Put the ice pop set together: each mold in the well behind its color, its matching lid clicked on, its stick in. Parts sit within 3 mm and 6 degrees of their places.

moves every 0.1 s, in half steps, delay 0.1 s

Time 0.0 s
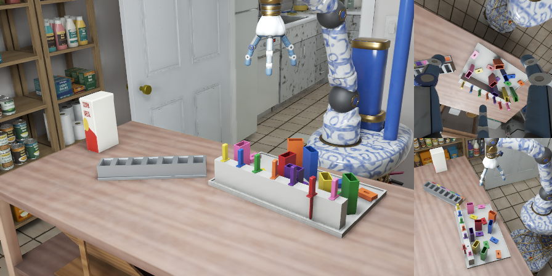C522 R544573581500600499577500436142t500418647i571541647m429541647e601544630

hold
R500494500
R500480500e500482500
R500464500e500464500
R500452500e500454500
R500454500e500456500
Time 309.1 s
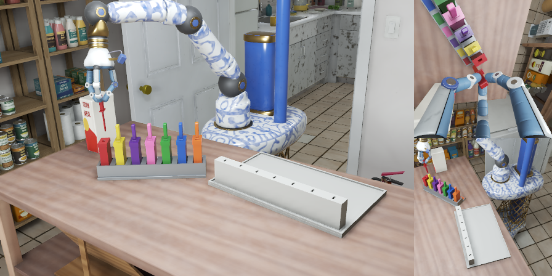C522 R414592569498596472415483450009t500488646i511506645m489506646e481545633

R499512471494498501500
R499518483
R500520493
R501524498
R500536500
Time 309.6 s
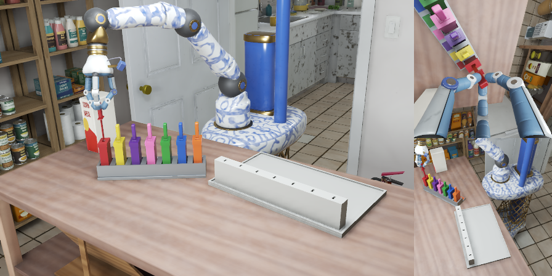C522 R414596564498595470416482450009t500488646i511506645m489506646e479547631

R499550502
R499562502
R499564502t499511494i493496497
R502554501
R502540501
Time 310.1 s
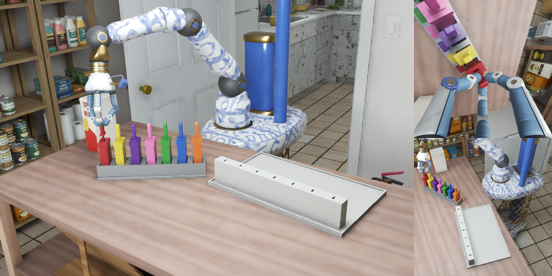C522 R414610564498595469416482450009t500488646i511506645m489506646e480547631

R499520502
R499506502
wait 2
Rt499509495i495497497m509492494
Rt500503498i498499499m503497498
Rt500499500i501500500m499500500
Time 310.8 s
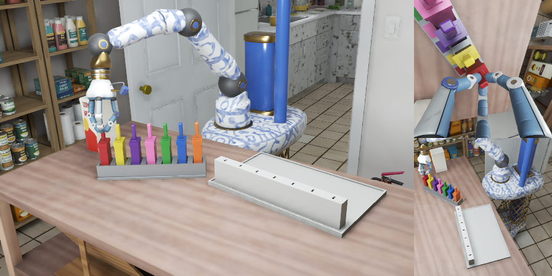C522 R414614564497595469416482450009t500488646i511506645m489506646e480547631

Rt500499500i501501500m499501500
Rt500498500i502501500m499501500
Rt500498500i502501500m498501500
Rt500495500i505503500m495503500
Rt500495500i504503501
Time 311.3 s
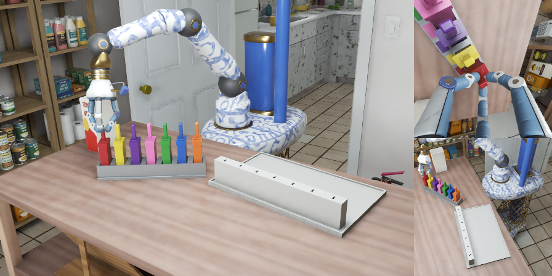C522 R414614564497595469416482450014t500485646i513507645m487508646e480547631

Ri504502501
Rt500498500i502501501
Rm499501500
Ri501501500
R500496500
R500480500
R500460500
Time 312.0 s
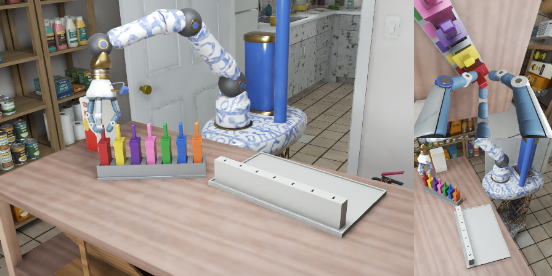C522 R414614564497595469416482450025t500480646i518510646m482511646e480547631

R501438503
R503426511
R507426530
R510436549
R510452549
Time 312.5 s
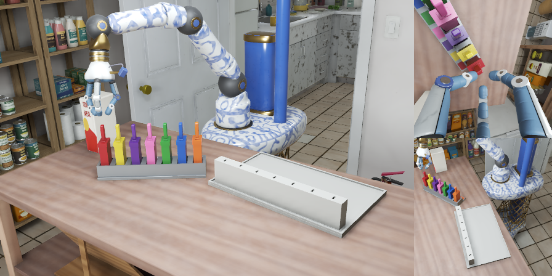C522 R414598567497595469416481450026t500480646i518511646m482511646e481545634

R507470538
R504486519
hold
R500500500
hold
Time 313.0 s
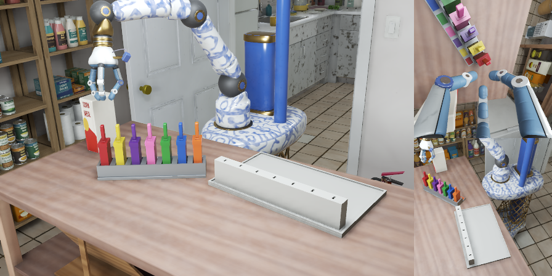C522 R416591575497595469416481450026t500480646i518511646m482511646e485540639

hold
hold
hold
hold
hold
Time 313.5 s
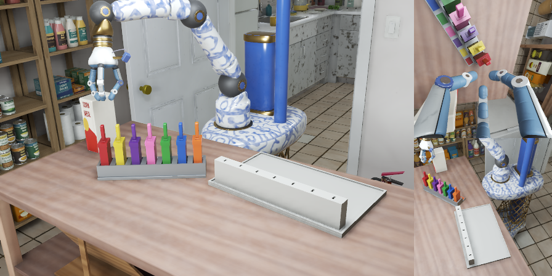C522 R416591575497595469416481450026t500480646i518511646m482511646e484541638

hold
hold
hold
hold
hold
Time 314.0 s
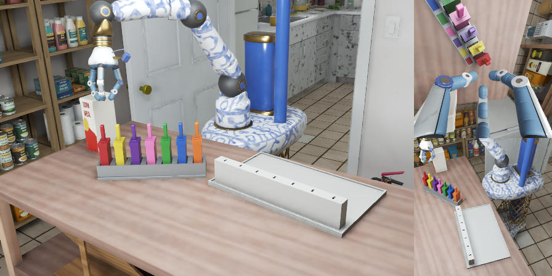C522 R416591575497595469416481450026t500480646i518511646m482511646e484541638

done
